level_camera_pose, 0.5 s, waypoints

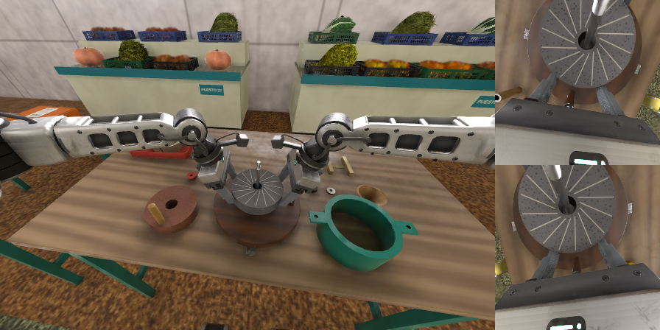R 99 359 306, -34 94 10, 6 -8 99, 74. L -44 358 314, 35 94 6, -6 8 -99, 74. Base. Head 3 41. Camera 439, 0 66 75, 100 0 0
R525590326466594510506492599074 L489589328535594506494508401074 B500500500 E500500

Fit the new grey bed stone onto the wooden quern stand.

R521592326461592511506491599074 L493591328540592506494509401065
